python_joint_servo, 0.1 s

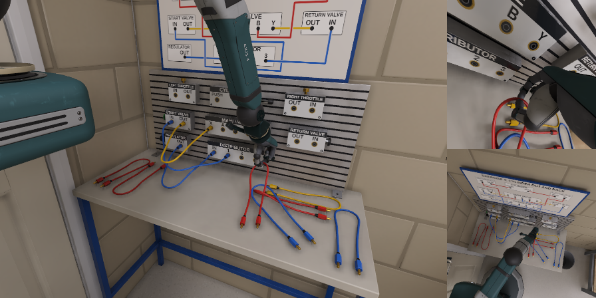R joints 18 70 86 -12 3, 654 -177 90, -1 4 -100, 94 -35 -2, 0, tips 18 36 106, 21 52 108, 7 45 63. Torso joints 787. Camera -61 -391 466, 82 42 -39, 47 -88 2
arm.servo_j([0.316, 1.229, 1.499, -0.215, 0.053])
arm.gripper.move(0.000)
arm.move_thumb(0.018, 0.036, 0.106)
arm.move_index(0.021, 0.052, 0.108)
arm.move_middle(0.007, 0.045, 0.063)
torso.move(0.787)

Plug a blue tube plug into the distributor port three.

arm.servo_j([0.307, 1.097, 1.609, -0.181, 0.054])
arm.move_thumb(0.019, 0.047, 0.100)
arm.move_index(0.021, 0.041, 0.101)
